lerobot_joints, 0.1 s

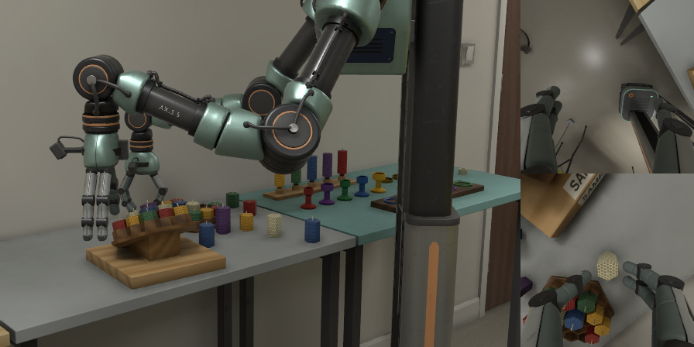R joints 28 8 57 7 -86 2, 562 -305 78, 0 0 -100, 99 -11 0, 44, tips 0 -31 145, 12 30 146, -12 30 146. L joints 20 31 93 32 -113 92, 497 411 248, 0 0 -100, 0 -100 0, 126, tips 0 75 145, 12 -74 147, -12 -74 147. Torso joints 882. Base. Camera 206 1664 608, 3 -98 -22, -100 -3 1
{"right_j1.pos": 28.4, "right_j2.pos": 7.6, "right_j3.pos": 57.2, "right_j4.pos": 6.9, "right_j5.pos": -85.8, "right_j6.pos": 2.3, "right_grip.pos": 35, "right_thumb_x.pos": 0.0, "right_thumb_y.pos": -31.2, "right_thumb_z.pos": 145.3, "right_index_x.pos": 11.5, "right_index_y.pos": 29.7, "right_index_z.pos": 146.4, "right_middle_x.pos": -11.5, "right_middle_y.pos": 29.6, "right_middle_z.pos": 146.4, "left_j1.pos": 20.3, "left_j2.pos": 31.3, "left_j3.pos": 93.1, "left_j4.pos": 32.0, "left_j5.pos": -113.0, "left_j6.pos": 91.8, "left_grip.pos": 100, "left_thumb_x.pos": 0.0, "left_thumb_y.pos": 75.1, "left_thumb_z.pos": 145.4, "left_index_x.pos": 11.5, "left_index_y.pos": -74.1, "left_index_z.pos": 146.5, "left_middle_x.pos": -11.5, "left_middle_y.pos": -74.1, "left_middle_z.pos": 146.5, "t1.pos": 881.7, "forward.pos": 0.0, "left.pos": 0.0, "turn_left.pos": 0.0}

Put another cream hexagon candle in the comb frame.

{"right_j1.pos": 29.3, "right_j2.pos": 7.3, "right_j3.pos": 53.0, "right_j4.pos": 6.5, "right_j5.pos": -82.6, "right_j6.pos": 3.2, "right_grip.pos": 29, "right_thumb_x.pos": 0.0, "right_thumb_y.pos": -27.7, "right_thumb_z.pos": 145.3, "right_index_x.pos": 11.5, "right_index_y.pos": 25.6, "right_index_z.pos": 146.4, "right_middle_x.pos": -11.5, "right_middle_y.pos": 25.4, "right_middle_z.pos": 146.4, "left_j1.pos": 20.3, "left_j2.pos": 31.3, "left_j3.pos": 93.1, "left_j4.pos": 32.0, "left_j5.pos": -112.9, "left_j6.pos": 91.8, "left_grip.pos": 100, "left_thumb_x.pos": 0.0, "left_thumb_y.pos": 75.2, "left_thumb_z.pos": 145.4, "left_index_x.pos": 11.5, "left_index_y.pos": -74.1, "left_index_z.pos": 146.5, "left_middle_x.pos": -11.5, "left_middle_y.pos": -74.1, "left_middle_z.pos": 146.5, "t1.pos": 881.7, "forward.pos": 0.2, "left.pos": -0.1, "turn_left.pos": 0.0}
